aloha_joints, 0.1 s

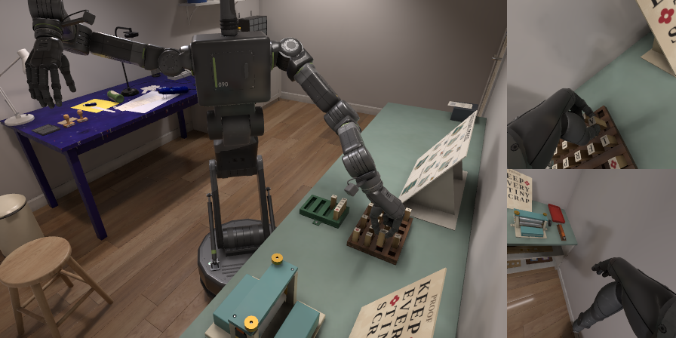R joints 10 107 15 101 102 -74 15, 395 -463 479, 0 0 -100, 100 0 0, 96, tips 15 -12 123, 21 106 124, 4 106 125, -13 107 122, -28 104 102. L joints 51 28 -42 58 14 -75 67, 629 364 85, 0 -1 -100, -67 -74 0, 3, tips 15 -33 124, 16 -59 125, 7 -44 69, -10 -41 61, -21 -40 55. Torso joints 382. Base. Camera 1251 -74 722, -85 10 -52, 13 99 -3
[0.889, 0.481, -0.738, 1.008, 0.247, -1.307, 1.176, 0.03, 0.015, -0.033, 0.124, 0.016, -0.059, 0.125, 0.007, -0.044, 0.069, -0.010, -0.041, 0.061, -0.021, -0.040, 0.055, 0.168, 1.861, 0.261, 1.761, 1.788, -1.294, 0.265, 1.00, 0.015, -0.012, 0.123, 0.021, 0.106, 0.124, 0.004, 0.106, 0.125, -0.013, 0.107, 0.122, -0.028, 0.104, 0.102, 0.382, 0.000, 0.000, 0.000]

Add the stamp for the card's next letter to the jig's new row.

[0.892, 0.533, -0.735, 1.159, 0.279, -1.428, 1.182, 0.00, 0.016, -0.046, 0.120, 0.018, -0.048, 0.121, 0.007, -0.044, 0.066, -0.010, -0.041, 0.059, -0.021, -0.040, 0.053, 0.169, 1.860, 0.260, 1.761, 1.788, -1.295, 0.266, 1.00, 0.015, -0.012, 0.123, 0.021, 0.106, 0.124, 0.004, 0.106, 0.125, -0.013, 0.107, 0.122, -0.028, 0.104, 0.102, 0.382, 0.000, 0.000, 0.000]
